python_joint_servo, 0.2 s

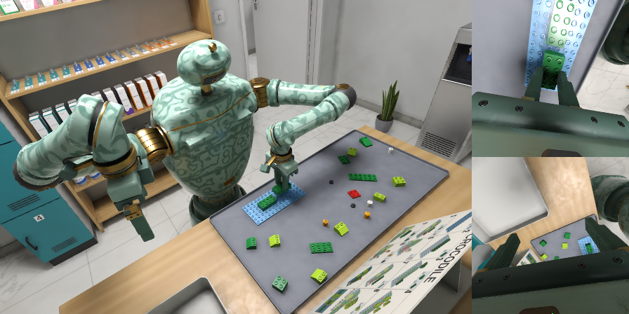R joints 159 60 -109 95 -130 159 -105, 440 -365 1152, -1 -1 -100, -96 29 0, 110. L joints 108 30 -92 128 -122 106 -30, 384 81 873, -1 0 -100, -100 8 1, 25. Torso joints 202. Base. Camera 855 -390 1542, -66 42 -62, 61 78 -13
right.servo_j([2.774, 1.040, -1.896, 1.652, -2.267, 2.774, -1.835])
right.gripper.move(0.110)
left.servo_j([1.878, 0.516, -1.609, 2.230, -2.130, 1.857, -0.525])
left.gripper.move(0.025)
torso.move(0.202)
base.move(0.000, 0.000, 0.000)

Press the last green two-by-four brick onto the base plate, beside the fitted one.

right.servo_j([2.774, 1.041, -1.896, 1.651, -2.267, 2.774, -1.836])
left.servo_j([1.855, 0.511, -1.632, 2.227, -2.157, 1.839, -0.515])
left.gripper.move(0.000)
